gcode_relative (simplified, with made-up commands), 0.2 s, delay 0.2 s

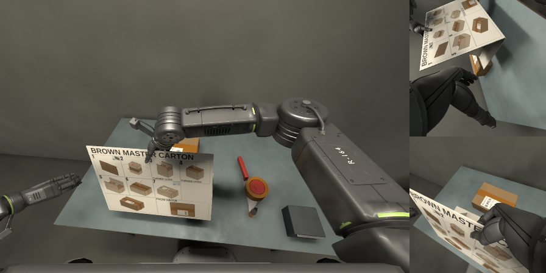R 396 189 347, -43 53 -73, 86 2 -50, 0, tips 13 32 104, 18 41 105, 3 41 103, -11 40 102, -23 39 91. L 355 532 221, 67 22 -71, -32 95 0, 81, tips 13 10 103, 18 -89 104, 3 -89 105, -10 -90 103, -23 -88 85. Base. Head 0 50. Camera 131 4 778, 64 0 -77, 0 -100 0

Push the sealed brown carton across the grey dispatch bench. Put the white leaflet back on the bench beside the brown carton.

T1 G91 G1 X0.4 Y0.0 Z-24.0
